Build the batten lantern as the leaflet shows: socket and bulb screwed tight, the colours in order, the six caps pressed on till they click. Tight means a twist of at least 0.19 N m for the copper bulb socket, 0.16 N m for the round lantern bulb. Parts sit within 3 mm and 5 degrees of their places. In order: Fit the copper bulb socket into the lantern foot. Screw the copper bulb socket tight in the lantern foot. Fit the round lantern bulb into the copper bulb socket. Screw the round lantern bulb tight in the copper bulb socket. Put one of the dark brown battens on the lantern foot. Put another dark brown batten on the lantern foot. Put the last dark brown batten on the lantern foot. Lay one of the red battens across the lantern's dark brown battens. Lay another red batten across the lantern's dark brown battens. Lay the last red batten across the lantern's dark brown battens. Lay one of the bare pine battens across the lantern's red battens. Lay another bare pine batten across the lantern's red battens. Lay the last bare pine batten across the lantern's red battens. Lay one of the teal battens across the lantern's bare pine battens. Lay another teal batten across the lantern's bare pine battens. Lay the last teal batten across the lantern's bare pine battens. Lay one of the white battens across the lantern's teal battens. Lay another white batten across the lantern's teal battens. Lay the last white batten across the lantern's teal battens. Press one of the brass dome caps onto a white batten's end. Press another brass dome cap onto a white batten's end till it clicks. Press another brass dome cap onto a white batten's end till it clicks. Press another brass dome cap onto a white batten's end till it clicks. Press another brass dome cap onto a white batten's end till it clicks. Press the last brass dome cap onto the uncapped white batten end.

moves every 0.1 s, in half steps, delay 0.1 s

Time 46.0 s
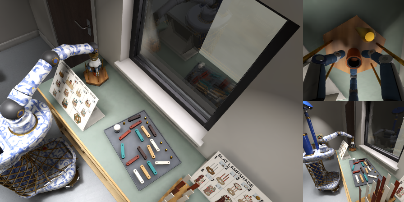C557 R442842520500600500600500503047t500468646i527516646m473516646e392750462

R501498498500388500500
R500500500500388500500
R500500500500388500500
R500500500500388500500
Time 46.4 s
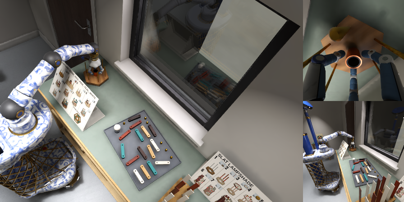C557 R442842520500600500562500578048t500468646i527516646m473516646e396749460

R501500498500388500500
R501500498499388498500
R500498500501388498500
R500498500500386500500
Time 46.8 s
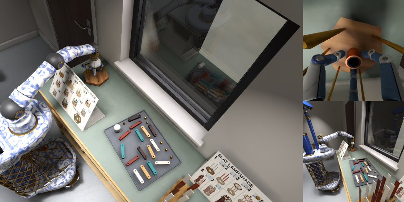C557 R442842520500600500481500598048t500468646i527516646m473516646e399749457

R501498498500386500500e512502495
R500500500500388500500
R500500500501388498500
R501500498501388498500
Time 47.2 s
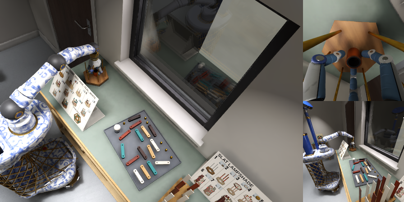C557 R442842520500600500413500549048t500468646i527516646m473516646e402750455

R501498498500392500500
R500500500498412499500
R502500501501436498500
R500498500500466500500
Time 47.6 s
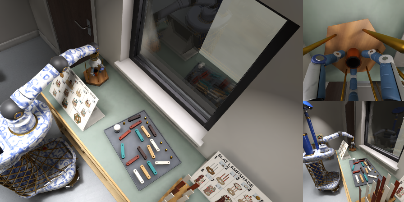C557 R442842520500600500404500473048t500468646i527516646m473516646e405751454

R500498500500490500500
hold
hold
Rt500502500i498499500m502499500
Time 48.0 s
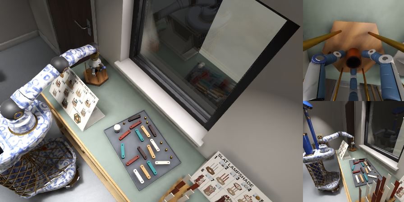C557 R442842520500600500409500458048t500468646i527516646m473516646e406751453

Rt500504500i496498500m504498500
hold
Rt500504500i497498500m504498500
Rt500504500i497498500m504497500
Rt500504500i497498500m500499500
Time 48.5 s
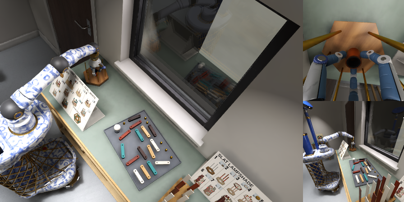C557 R442842520500600500409500459040t500472646i524514646m476514647e406751453

Rt500501500m503498499
Rt500504498i493496497m508495496
R500500500t500508497i488493495m514492494
Rt500509496i488493494m514492494
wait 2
R500498500500504500500t500508497
R500498500500524500500
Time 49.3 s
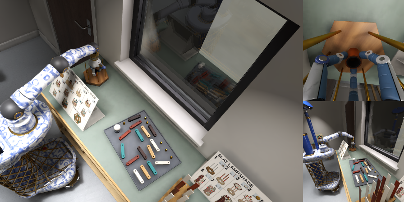C557 R442842520500600500409500459034t500475645i522512646m478513646e406751453

R500498500500550500500i488495495
R500498500500582500500
R500498500500606500500t500509497i487494495m513491494
R500498500502614501500t500510496i485493493m515490493
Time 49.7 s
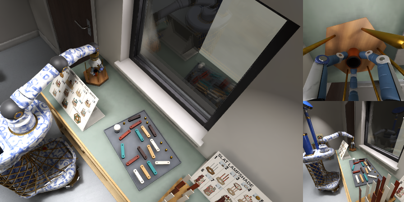C557 R442842520500600500400500495034t500475645i522512646m478513646e404750454

R500498500502616501500t500512495i483492492m517489492
R500498500499616502500i482491491m517489491
R500498500499616502500
R500498500500616500500
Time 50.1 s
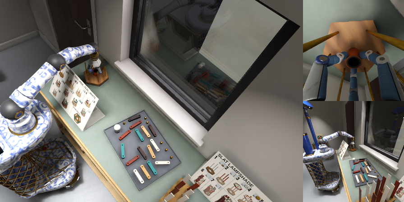C557 R442842520500600500433500574034t500475645i522512646m479513646e401749456

R499498502500616500500
R500498500499616502500
R500498500499616502500
R500500500500616500500
